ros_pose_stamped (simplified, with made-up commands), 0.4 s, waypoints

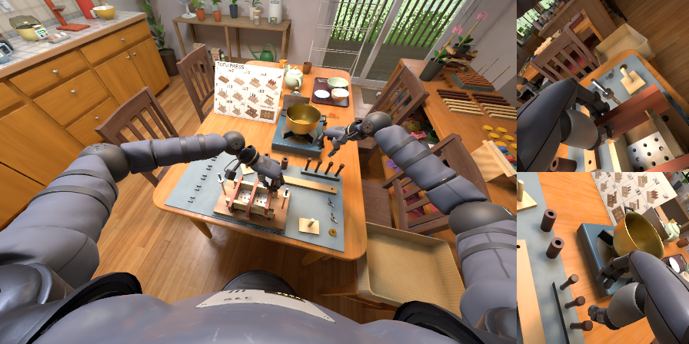R 638 -231 183, 0 0 -100, 82 57 0, 34, tips 15 22 125, 24 71 125, 6 71 126, -10 40 66, -21 39 59. L 458 -16 155, -4 -15 -99, 16 97 -16, 7, tips 16 -35 125, 24 -57 126, 7 -57 125, -10 -43 56, -22 -42 51. Base. Camera 123 6 700, 59 5 -81, 8 -100 0
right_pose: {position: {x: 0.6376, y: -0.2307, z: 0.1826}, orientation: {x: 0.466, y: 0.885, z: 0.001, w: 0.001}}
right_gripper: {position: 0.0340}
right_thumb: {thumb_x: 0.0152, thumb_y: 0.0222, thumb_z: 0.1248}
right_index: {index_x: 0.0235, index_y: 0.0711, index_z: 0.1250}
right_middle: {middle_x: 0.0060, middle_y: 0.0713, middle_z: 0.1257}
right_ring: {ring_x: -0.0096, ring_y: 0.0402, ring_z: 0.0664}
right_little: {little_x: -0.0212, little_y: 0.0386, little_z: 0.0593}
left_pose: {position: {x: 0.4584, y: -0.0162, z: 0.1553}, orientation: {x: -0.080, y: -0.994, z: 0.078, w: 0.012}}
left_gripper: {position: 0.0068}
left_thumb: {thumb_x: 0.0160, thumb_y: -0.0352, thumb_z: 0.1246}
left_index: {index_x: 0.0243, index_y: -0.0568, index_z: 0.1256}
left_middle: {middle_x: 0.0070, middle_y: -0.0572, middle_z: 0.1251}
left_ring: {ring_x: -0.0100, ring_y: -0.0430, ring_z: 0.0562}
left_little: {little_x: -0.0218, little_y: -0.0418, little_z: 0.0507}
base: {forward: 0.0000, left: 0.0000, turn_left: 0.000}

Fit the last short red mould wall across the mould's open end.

right_pose: {position: {x: 0.6377, y: -0.2309, z: 0.1826}, orientation: {x: 0.466, y: 0.885, z: 0.002, w: 0.001}}
right_gripper: {position: 0.0339}
right_thumb: {thumb_x: 0.0153, thumb_y: 0.0222, thumb_z: 0.1248}
right_index: {index_x: 0.0233, index_y: 0.0710, index_z: 0.1259}
right_middle: {middle_x: 0.0060, middle_y: 0.0715, middle_z: 0.1257}
right_ring: {ring_x: -0.0097, ring_y: 0.0396, ring_z: 0.0659}
right_little: {little_x: -0.0210, little_y: 0.0386, little_z: 0.0592}
left_pose: {position: {x: 0.4589, y: -0.0166, z: 0.1464}, orientation: {x: -0.080, y: -0.995, z: 0.065, w: 0.015}}
left_gripper: {position: 0.0000}
left_thumb: {thumb_x: 0.0194, thumb_y: -0.0562, thumb_z: 0.1165}
left_index: {index_x: 0.0219, index_y: -0.0471, index_z: 0.1218}
left_middle: {middle_x: 0.0055, middle_y: -0.0483, middle_z: 0.1205}
left_ring: {ring_x: -0.0101, ring_y: -0.0428, ring_z: 0.0560}
left_little: {little_x: -0.0214, little_y: -0.0418, little_z: 0.0507}
